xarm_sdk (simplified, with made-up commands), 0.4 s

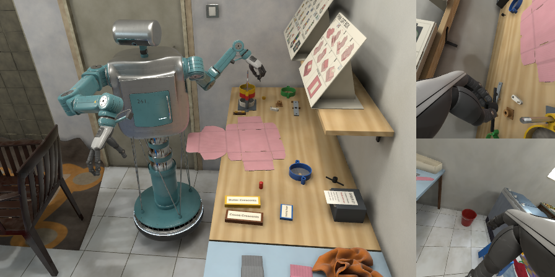R 682 -133 294, 22 21 -95, 72 -69 2, 96, tips 15 -17 120, 21 109 123, 4 111 122. L -171 646 232, -23 30 -92, -75 -66 -3, 15, tips 15 -32 124, 21 -61 125, 4 -62 125. Base. Camera 1689 120 988, -84 9 -53, 13 99 -5
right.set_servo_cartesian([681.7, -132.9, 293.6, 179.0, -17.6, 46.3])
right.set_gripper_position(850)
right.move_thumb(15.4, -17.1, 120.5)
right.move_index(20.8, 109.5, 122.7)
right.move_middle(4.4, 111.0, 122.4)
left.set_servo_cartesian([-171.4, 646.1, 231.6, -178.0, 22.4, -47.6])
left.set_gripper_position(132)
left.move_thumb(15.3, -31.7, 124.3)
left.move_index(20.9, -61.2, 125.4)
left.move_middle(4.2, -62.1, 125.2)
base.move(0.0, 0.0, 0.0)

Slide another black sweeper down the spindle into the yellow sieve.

right.move_thumb(15.4, -17.3, 120.4)
right.move_index(21.1, 110.6, 121.0)
left.set_servo_cartesian([-237.1, 600.2, 266.6, -177.7, 22.4, -56.6])
left.set_gripper_position(1)
left.move_thumb(17.3, -40.7, 121.3)
left.move_index(20.9, -55.2, 123.4)
left.move_middle(4.4, -59.7, 124.1)
base.move(-0.1, 0.0, 0.0)
